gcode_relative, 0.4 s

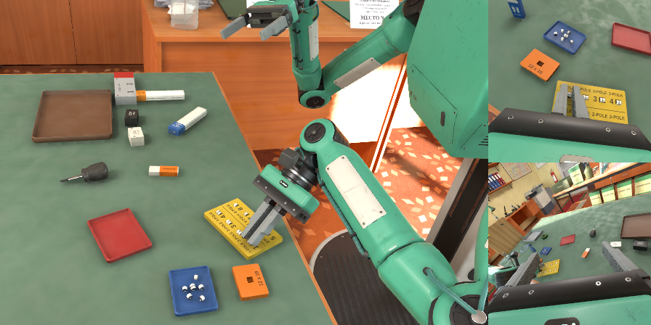R 547 -104 264, 66 70 -27, 64 -72 -28, 110. L 533 269 26, 58 42 -70, 58 -81 0, 9. Camera 633 820 568, -10 -82 -57, -99 6 10

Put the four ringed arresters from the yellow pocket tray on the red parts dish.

T2 G91 G1 X0.0 Y0.4 Z18.9 A0.0 B0.0 C0.0 S6.1
